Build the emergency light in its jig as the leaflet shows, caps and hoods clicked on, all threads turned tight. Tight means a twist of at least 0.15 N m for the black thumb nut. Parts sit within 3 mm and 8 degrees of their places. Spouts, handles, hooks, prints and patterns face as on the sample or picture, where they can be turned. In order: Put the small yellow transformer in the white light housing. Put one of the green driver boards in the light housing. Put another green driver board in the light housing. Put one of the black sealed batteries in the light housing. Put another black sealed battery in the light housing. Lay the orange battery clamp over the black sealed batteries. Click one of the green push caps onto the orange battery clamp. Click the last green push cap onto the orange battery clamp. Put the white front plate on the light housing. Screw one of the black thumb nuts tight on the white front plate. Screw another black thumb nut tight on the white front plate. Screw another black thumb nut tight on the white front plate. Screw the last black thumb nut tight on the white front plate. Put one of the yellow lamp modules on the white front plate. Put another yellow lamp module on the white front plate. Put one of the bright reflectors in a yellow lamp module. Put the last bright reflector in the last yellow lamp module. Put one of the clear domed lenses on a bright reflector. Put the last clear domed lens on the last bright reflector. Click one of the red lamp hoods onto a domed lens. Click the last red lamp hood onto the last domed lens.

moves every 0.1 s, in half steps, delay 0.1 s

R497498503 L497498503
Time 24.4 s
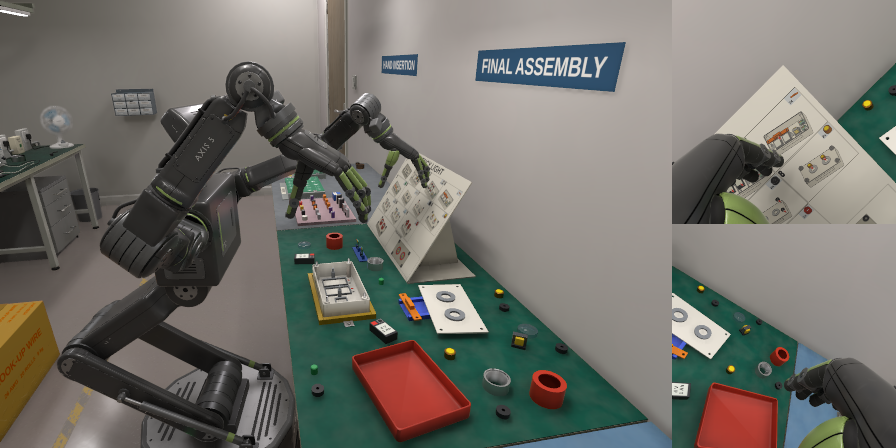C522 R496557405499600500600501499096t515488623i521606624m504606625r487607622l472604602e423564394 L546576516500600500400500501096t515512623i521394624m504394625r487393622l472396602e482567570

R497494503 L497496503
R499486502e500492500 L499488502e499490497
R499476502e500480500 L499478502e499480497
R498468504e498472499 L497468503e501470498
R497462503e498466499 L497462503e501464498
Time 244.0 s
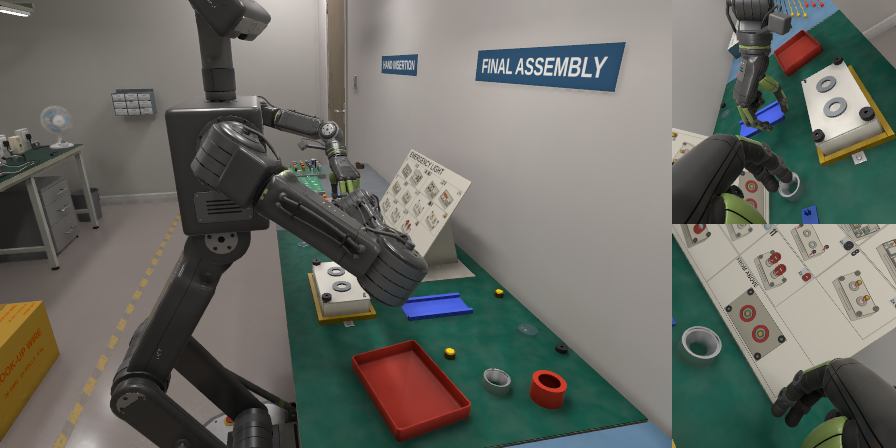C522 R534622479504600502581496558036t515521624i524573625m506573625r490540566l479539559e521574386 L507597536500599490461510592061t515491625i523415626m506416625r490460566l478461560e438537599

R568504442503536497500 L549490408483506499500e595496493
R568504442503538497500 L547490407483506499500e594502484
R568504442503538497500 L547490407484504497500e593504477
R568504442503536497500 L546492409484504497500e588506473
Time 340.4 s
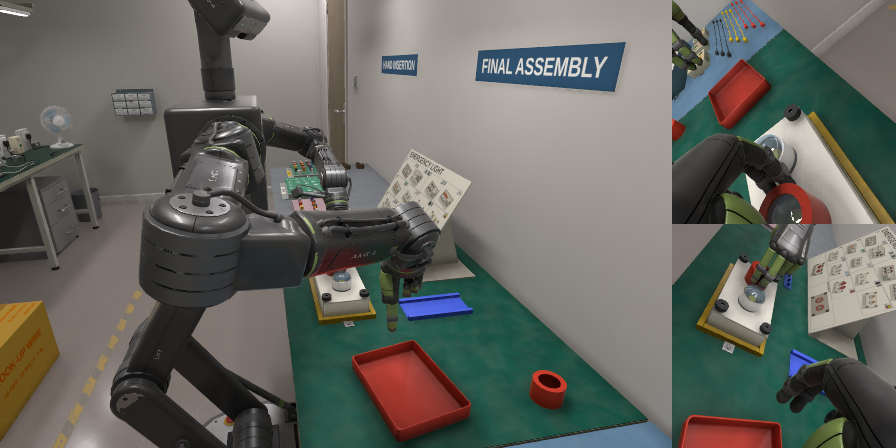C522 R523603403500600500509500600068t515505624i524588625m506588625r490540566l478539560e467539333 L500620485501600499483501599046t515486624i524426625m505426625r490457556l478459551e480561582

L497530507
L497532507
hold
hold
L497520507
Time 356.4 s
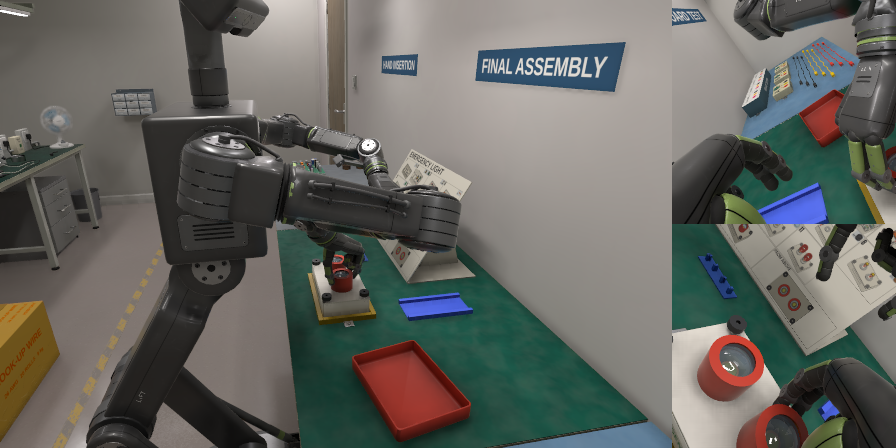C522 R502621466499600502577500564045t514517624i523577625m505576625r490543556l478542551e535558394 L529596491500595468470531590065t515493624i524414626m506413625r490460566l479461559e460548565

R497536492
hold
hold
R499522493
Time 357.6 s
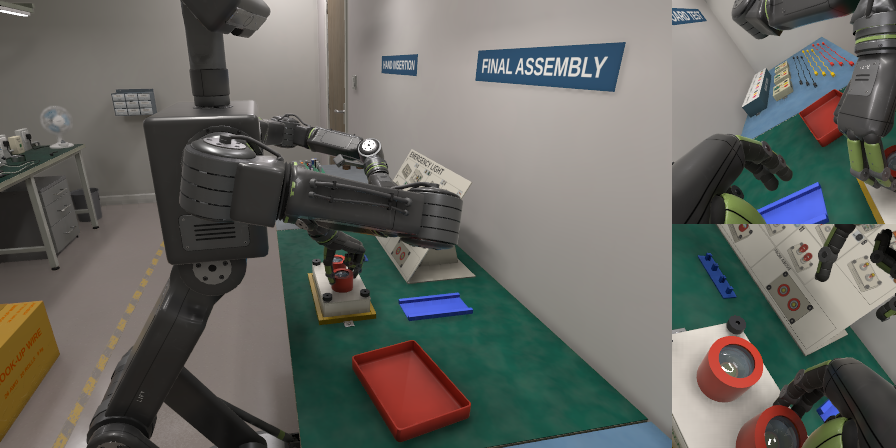C522 R502620466499600501577501564045t514516624i523577626m505576625r490543556l478542551e536557394 L529596491500595468470531590065t515493624i524414626m506413625r490460566l479461559e460549565

hold
R499496497t502524495i499488498m500489497
R499498497t500501500i499500500m500500501
R499500497t500498500i500502500m500502500
Rt500496500i500504500m500504500
Rt500490500i500510500m500510500r500499502l500499501
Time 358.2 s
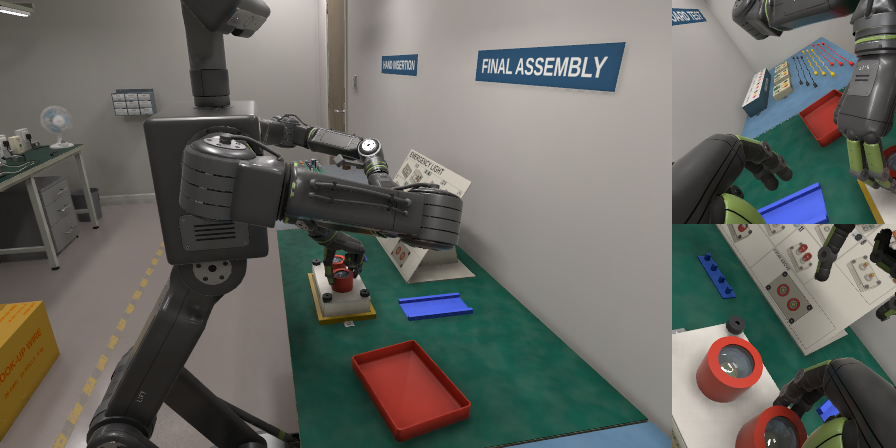C522 R502620466499600501577501564050t514514624i524579626m505578626r490543556l478542551e536557394 L529596491500595468470531590065t515493624i524414626m506413625r490460566l479461559e460548565

R498496499t500486500i500515500m500515500r500498505l501497503
R498480499t501491500i500508500m501509500r500499504l500499504
R499460497t501498500m501503499r500498506l500499503
R501444494r500499505l500501504
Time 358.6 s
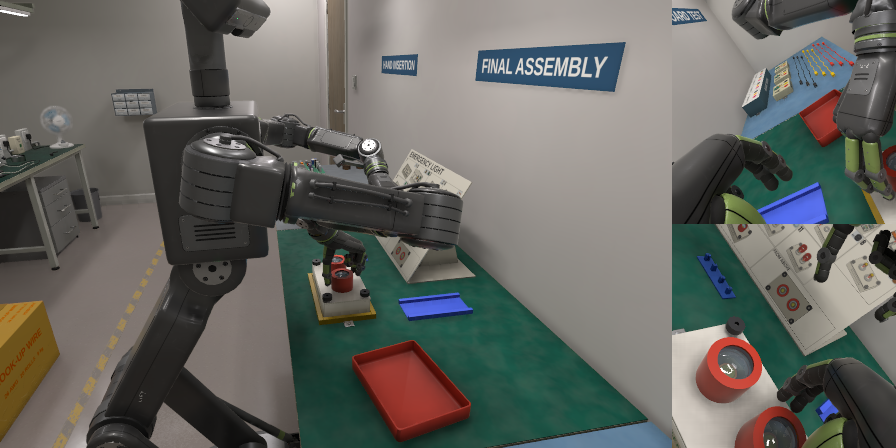C522 R502618466499600500577501564074t515502624i524591626m506591626r490542560l478540554e536555394 L529596491500595468470531590065t515493624i524414626m506413625r490460566l479461559e460549565

R504434486498500499500i500499500l501499504e510458491
R515432471t500501500r500500502l501499504e511450474
R525438458r500500502e514450447
R532460446
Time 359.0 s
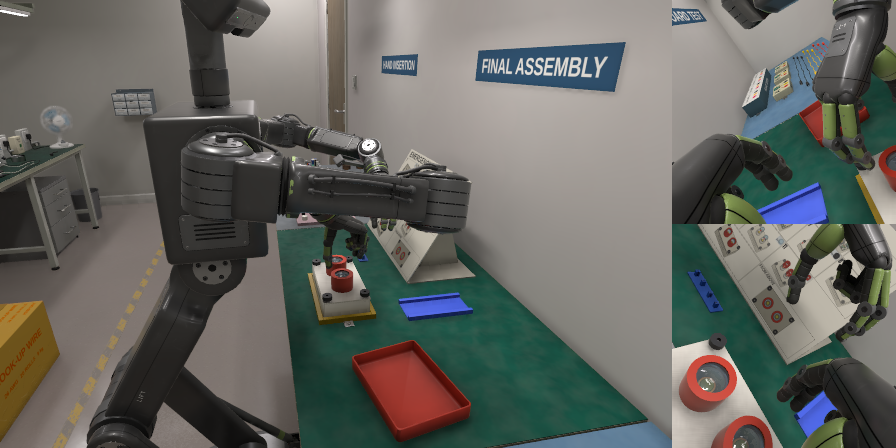C522 R505604462499600500577501564071t515504624i524590626m506590625r490540565l479539559e539545388 L529596492500595468470531590065t515493624i524414626m506413625r490460566l479461559e460548565

R534484441
R530502450499500497500
R522510464
R510508482
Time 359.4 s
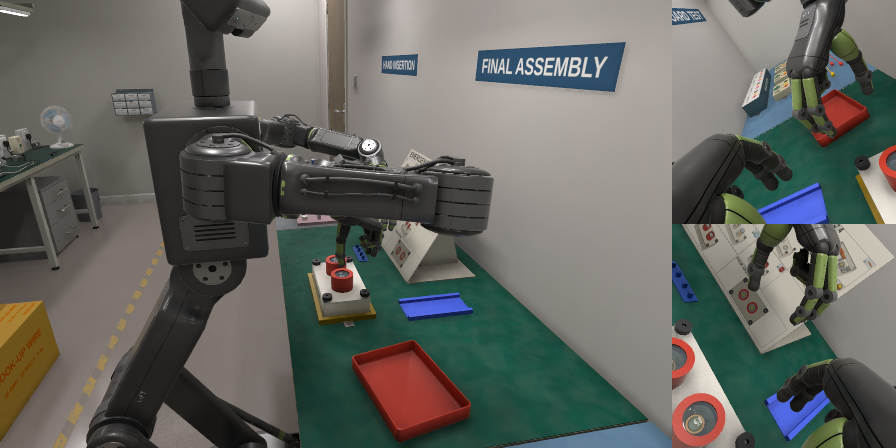C522 R512601451500600499577500563071t515504624i524590626m506590625r490540566l479539559e539543373 L529596491500595468470530591065t515493624i524414626m506413625r490460566l479461559e460549565

R501502494
hold
hold
hold
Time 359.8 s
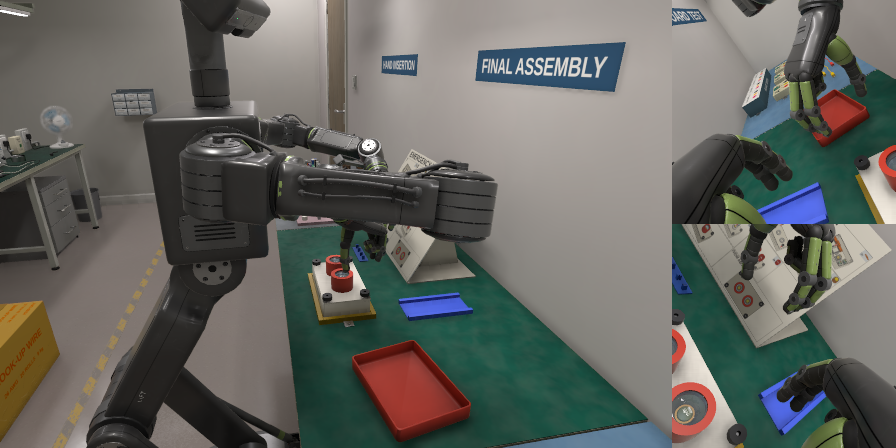C522 R513602450500600499577501564071t515504624i524590626m506590625r490541566l479539559e539543372 L529596492500595468470531590065t515493624i524414626m506413625r490460566l479461559e460549565

hold
hold
hold
hold
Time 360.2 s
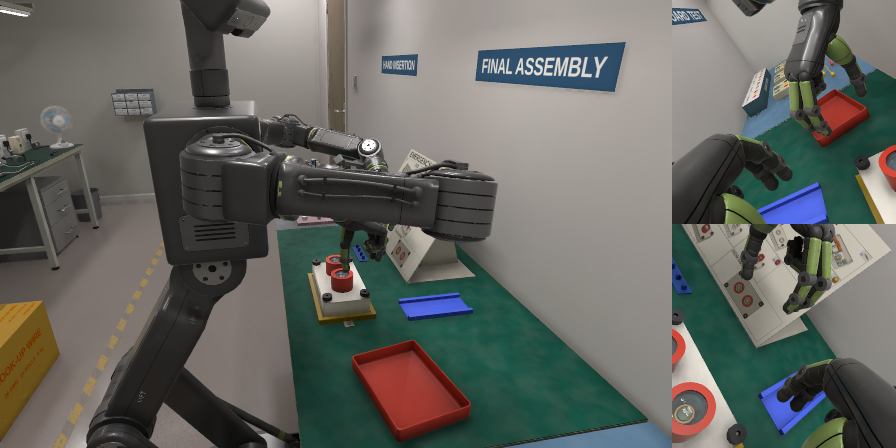C522 R513602450500600499577501563071t515504624i524590626m506590625r490541566l479539559e539543372 L529596491500595468470531590065t515493624i524414626m506413625r490460566l479461559e460549565

hold
hold
hold
hold
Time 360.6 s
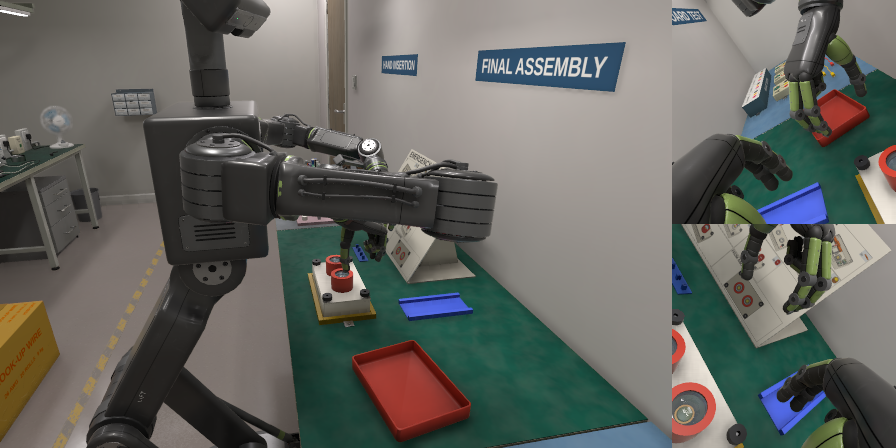C522 R513602450500600499577500563071t515504624i524590626m506590625r490541566l479539559e539543373 L529596491500595468470531590065t515493624i524414626m506413625r490460566l479461559e460549565

done
